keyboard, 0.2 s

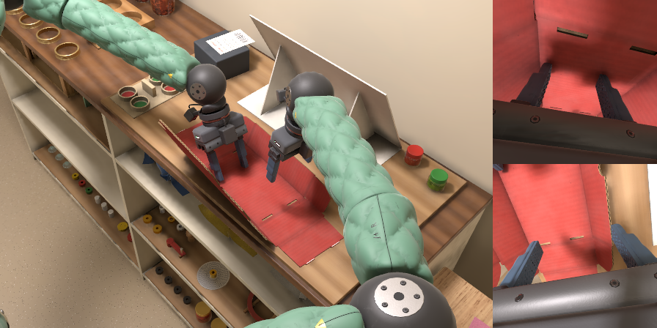R 102 832 789, -10 99 9, 80 3 60, 91. L -25 909 852, 26 90 -35, 80 0 60, 60. Base. Camera 939, 1 72 69, 100 -1 0

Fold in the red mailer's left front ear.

R> d34 f5 s32 i6 j4 z7 L> d1 s1 B 0 0 0.1
